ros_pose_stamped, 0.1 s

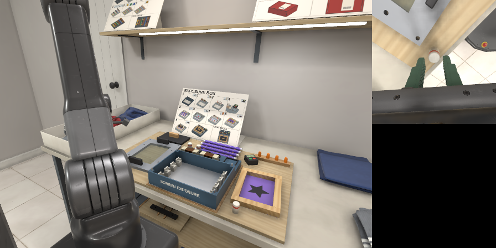R 335 330 870, 0 0 -100, -71 -70 0, 29. Base. Camera -158 -326 1286, 82 46 -34, 49 -87 0
pose: {position: {x: 0.3350, y: 0.3300, z: 0.8696}, orientation: {x: 0.923, y: -0.385, z: 0.001, w: 0.000}}
gripper: {position: 0.0293}
base: {forward: 0.0000, left: 0.0000, turn_left: 0.000}

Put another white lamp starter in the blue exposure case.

pose: {position: {x: 0.3352, y: 0.3288, z: 0.8651}, orientation: {x: 0.923, y: -0.385, z: 0.000, w: 0.000}}
base: {forward: 0.0001, left: 0.0000, turn_left: -0.001}
